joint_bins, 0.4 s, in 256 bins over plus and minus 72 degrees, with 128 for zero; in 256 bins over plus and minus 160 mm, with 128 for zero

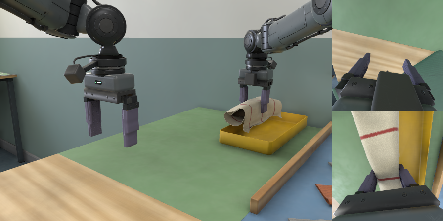R joints -22 -8 24 105 -12 -81 -122, 262 -347 85, 0 0 -100, -95 -32 0, 59. L joints -19 37 -35 120 -63 -72 39, 150 179 122, 0 0 -100, -94 -35 0, 94. Torso joints 658. Base. Camera -384 374 315, 83 -50 -25, -52 -85 -1

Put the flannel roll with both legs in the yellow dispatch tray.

128 128 128 127 128 129 128 119 128 128 128 128 128 128 128 255 128 128 128 128
